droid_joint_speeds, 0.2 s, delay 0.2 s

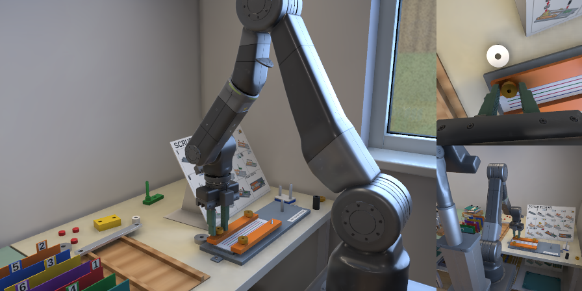R joints -1 37 106 0 37 -167, 459 -56 53, 0 0 -100, -21 -98 0, 32. Torso joints 442. Base. Camera -115 690 508, 59 -77 -24, -80 -61 -1

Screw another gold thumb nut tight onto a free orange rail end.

[0.00, 0.00, 0.00, 0.00, 0.00, 0.01, 0.81, 0.000, 0.000, 0.000, 0.00]
